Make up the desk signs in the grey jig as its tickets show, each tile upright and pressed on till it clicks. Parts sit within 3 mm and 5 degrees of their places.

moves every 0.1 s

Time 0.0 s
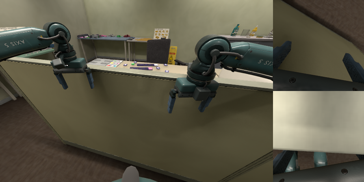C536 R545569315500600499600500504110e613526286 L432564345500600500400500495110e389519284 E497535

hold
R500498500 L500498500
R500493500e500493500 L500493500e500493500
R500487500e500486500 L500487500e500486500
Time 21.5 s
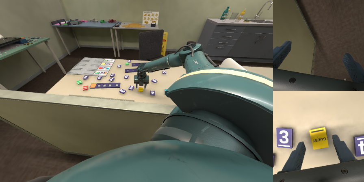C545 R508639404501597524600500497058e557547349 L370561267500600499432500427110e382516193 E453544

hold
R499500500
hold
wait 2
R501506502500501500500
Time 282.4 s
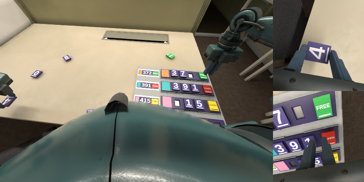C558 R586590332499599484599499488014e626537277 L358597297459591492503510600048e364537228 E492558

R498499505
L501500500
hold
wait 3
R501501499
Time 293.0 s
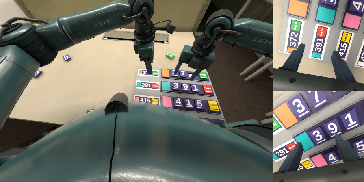C558 R555589328495600500592504461068e620538288 L514580332524597497489499401058e431538306 E492558

R449504480498515504500 L459482535501500508500
R449503480498515504500 L459481535502500508500
R448503480498515503500 L460481535502500508500
R448503481498515503500e466504533 L460482536501500509500
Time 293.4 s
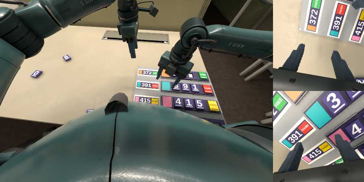C558 R529591318490600499579507439068e609541301 L494571349511599498488500401058e428530306 E492558

R449504481498515503500e464503531 L462483534501500508500
R450503480498515504500 L466484530502500507500
R449503480498515504500 L473488523501500506500
R449503481497515503500 L482492516501500504500
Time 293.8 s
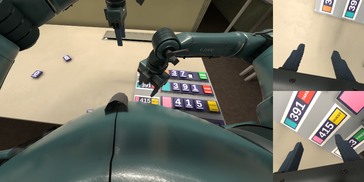C558 R507593310486599499563508423068e592544314 L480566360501600499488499401058e430525306 E492558

R449504481497515503500 L492496508501500502500
R449504480497515503500
R449503480497515503500
R449503481497515503500
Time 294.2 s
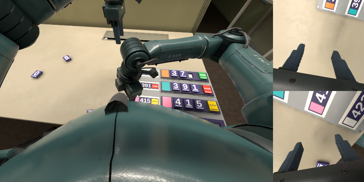C558 R485595301482598498544506411068e569548322 L479565361500600500488500401058e431524306 E492558

R449503481497515503500
R449503480497515503500
R448504480497515504500
R449506481496514504500
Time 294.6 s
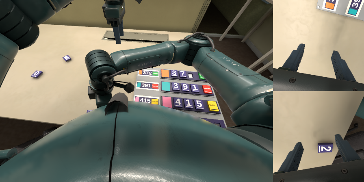C558 R462597293477597498523503403068e546551322 L479565361500600500488500401058e431524306 E492558

R454509483496513503500
R460513485497511502500
R473516490498508502500
R486515495
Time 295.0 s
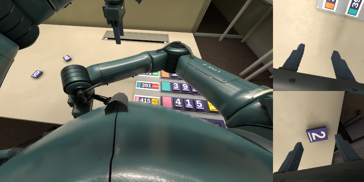C558 R447603287475597498509500400068e530555318 L479565361500600500488500401058e431524306 E492558

R495510499500501501500
hold
hold
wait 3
R500499501
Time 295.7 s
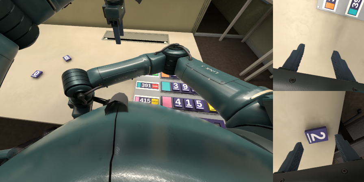C558 R446604287474597498508500400068e530557317 L479566361500600500488500401058e431524306 E492558

hold
hold
hold
R498507501500501500500
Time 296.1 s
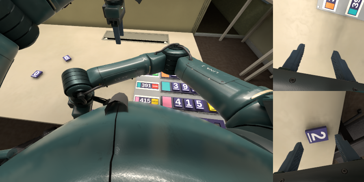C558 R446604287474597498508500400068e530557317 L479566361500600500488500401058e431524306 E492558

R497514501500502500500
R497515500
R498513500
R499509500
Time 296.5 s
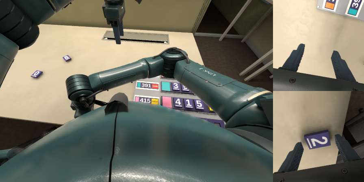C558 R445610287474597498507500400068e529559316 L479566361500600500488500401058e431524306 E492558

R500506500
hold
hold
R500500500500500500460
